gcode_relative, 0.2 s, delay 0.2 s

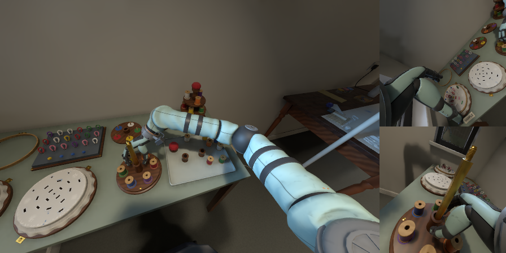R 493 44 69, -39 12 -91, 27 96 1, 40, tips 13 13 104, 20 65 105, 6 66 105. L 349 439 339, -1 0 -100, -100 0 1, 81, tips 13 10 103, 18 -89 104, 3 -90 105. Base. Head -20 31. Camera 212 -29 519, 64 -29 -71, -33 -94 9

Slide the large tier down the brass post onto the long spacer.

T1 G91 G1 X8.6 Y-27.0 Z18.6 A-1.8 B-2.3 C-4.6 S40.0
